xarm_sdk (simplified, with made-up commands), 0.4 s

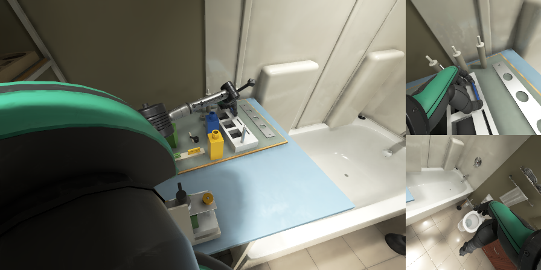R 423 -420 512, 0 0 -100, 100 0 0, 96, tips 15 -12 123, 21 106 124, 4 106 125, -13 107 122, -28 104 102. L 628 504 68, 34 -12 -93, -35 -94 -1, 30, tips 16 -15 124, 16 -76 125, 6 -45 63, -10 -43 56, -22 -42 51. Base. Head 50 42. Camera 68 64 557, 46 57 -69, 76 -65 -2
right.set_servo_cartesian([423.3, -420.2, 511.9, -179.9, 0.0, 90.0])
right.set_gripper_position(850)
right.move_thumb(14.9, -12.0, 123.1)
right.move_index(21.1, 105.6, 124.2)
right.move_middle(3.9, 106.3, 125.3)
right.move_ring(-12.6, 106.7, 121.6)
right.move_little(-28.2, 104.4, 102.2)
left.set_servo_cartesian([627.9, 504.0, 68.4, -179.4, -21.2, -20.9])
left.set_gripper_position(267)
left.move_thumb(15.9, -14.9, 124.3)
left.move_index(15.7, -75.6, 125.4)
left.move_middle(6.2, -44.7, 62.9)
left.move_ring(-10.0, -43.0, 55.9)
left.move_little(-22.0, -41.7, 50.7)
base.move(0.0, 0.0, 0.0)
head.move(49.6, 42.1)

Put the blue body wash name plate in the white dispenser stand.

right.set_servo_cartesian([423.2, -420.4, 511.9, -179.9, 0.0, 90.0])
left.set_servo_cartesian([628.0, 503.9, 68.3, -179.4, -21.1, -20.9])
left.set_gripper_position(301)
left.move_thumb(15.6, -12.1, 124.5)
left.move_index(15.4, -78.5, 125.5)
left.move_ring(-10.3, -42.4, 56.2)
left.move_little(-21.4, -41.2, 51.0)
base.move(0.0, -0.2, 0.0)
head.move(49.5, 42.0)
